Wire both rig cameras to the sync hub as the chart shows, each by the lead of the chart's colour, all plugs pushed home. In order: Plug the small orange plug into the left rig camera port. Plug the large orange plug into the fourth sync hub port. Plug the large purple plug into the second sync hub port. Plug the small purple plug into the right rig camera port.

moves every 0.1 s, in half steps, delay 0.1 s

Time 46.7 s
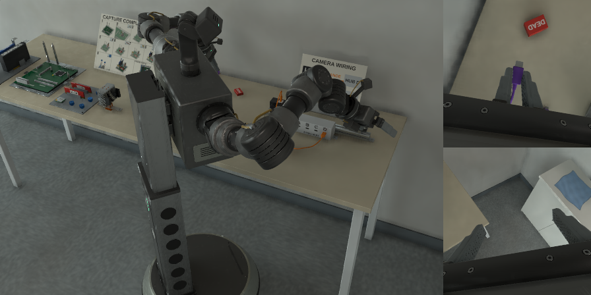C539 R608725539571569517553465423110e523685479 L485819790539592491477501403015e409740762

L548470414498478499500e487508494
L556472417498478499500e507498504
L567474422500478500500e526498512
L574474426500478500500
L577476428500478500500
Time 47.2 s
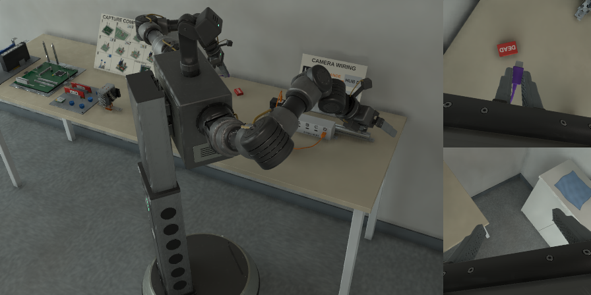C539 R608725539571568517553465423110e523685479 L499812770540592499496501400015e412740763

L577478428498478499500
L578478427498476499500
L578478427498476499500
L575476427500478500500
L576476426500478500500
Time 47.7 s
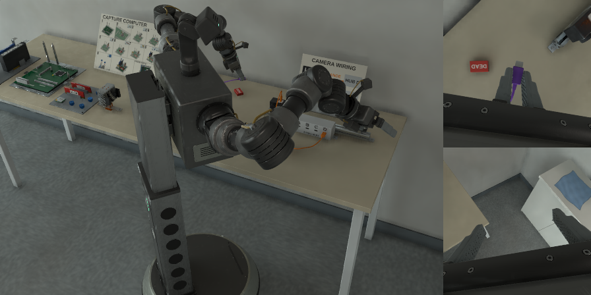C539 R608725539571569517553465423110e523685479 L518806752540591507516501401015e436732771

L574476426500478500500
L574476426500476500500
L574476426500476500500e658446480
L572476425500476500500e656434465
L571476427500478500500e652428445
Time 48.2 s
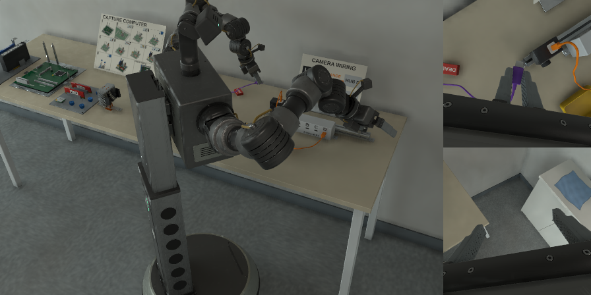C539 R608725539571569517553465423110e523685479 L536800733538591515535501406015e473720768

L570476428500478500500e643422430
L571480427500476500500e637424417
L568484427500476500500e624442411
L567488422500476500500e616460406
L565492421500476500500e605458396
